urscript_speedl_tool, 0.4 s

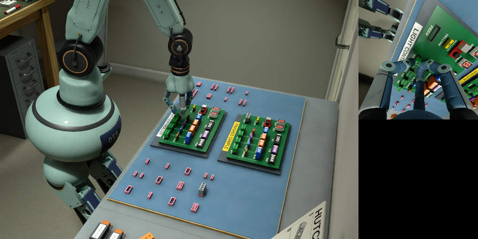R 6 762 1166, -1 100 0, 94 1 -33, 6, tips 0 -15 145, 5 8 143, -5 8 142. Base. Camera 1684, 0 56 83, 100 -1 0

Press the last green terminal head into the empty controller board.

speedl(in_tool([0.001, 0.001, 0.030, 0.00, 0.00, 0.01]), a=5)
rq_move(203)
set_thumb([0.000, 0.017, -0.017])
set_index([-0.016, -0.010, -0.025])
set_middle([0.017, -0.010, -0.024])
set_base([0.000, 0.000, 0.000])
